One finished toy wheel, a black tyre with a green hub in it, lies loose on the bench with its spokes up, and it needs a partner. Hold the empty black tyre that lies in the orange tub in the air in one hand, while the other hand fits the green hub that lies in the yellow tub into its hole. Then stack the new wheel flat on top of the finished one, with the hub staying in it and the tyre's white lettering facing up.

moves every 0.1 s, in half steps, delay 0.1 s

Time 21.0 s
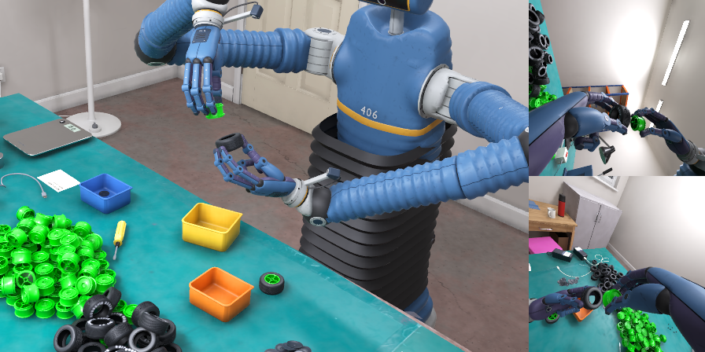C529 R487640582525596489469497405030t515544643i523589642m506589642r490599637e437654706 L501659578447424536565490575049t515449643i526386641m506386642r491472562e643641547

R508490497497498500500
hold
hold
hold
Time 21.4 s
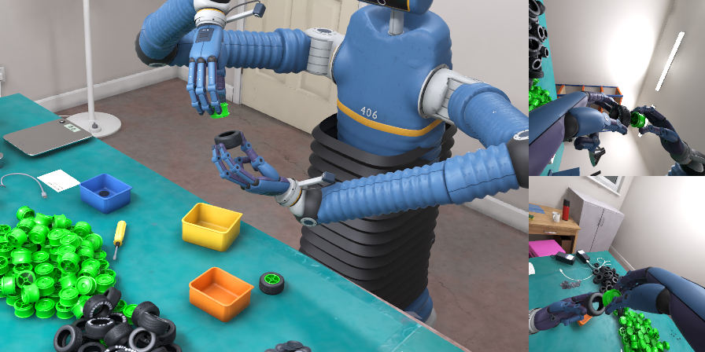C529 R488639581525596488470496405030t515544643i523589642m506589642r490599637e438654705 L500658578451420534566491575049t515449643i526386641m506386642r491472562e641642547

R500498503
hold
L499496504
R500496506 L497494506
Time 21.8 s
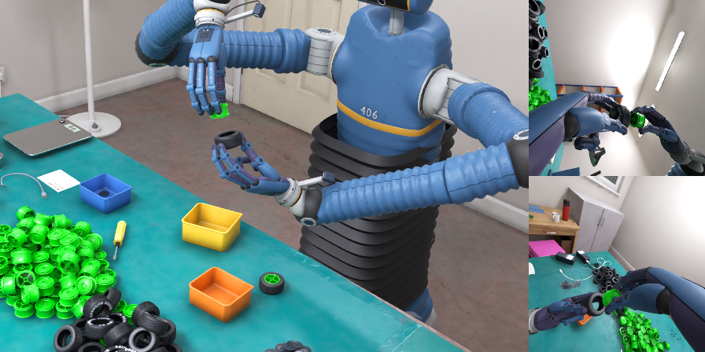C529 R488639581525596488470496405030t515544643i523589642m506589642r490599637e438654705 L500658578450420534566491575049t515449643i526386641m506386642r491472562e641642547

hold
hold
hold
R504508501503498497500 L499496501
R507518501504498496500
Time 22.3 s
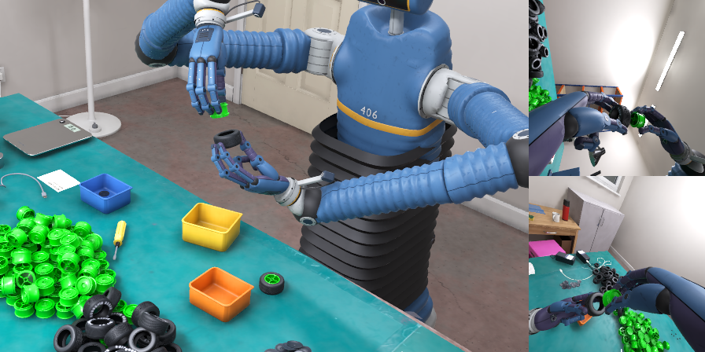C529 R488639581525596488470496405030t515544643i523589642m506589642r490599637e438654705 L500658578450420534566491575049t515449643i526386641m506386642r491472562e641642547

R508524500 L500498500
R510524499
R508522497
R507516499
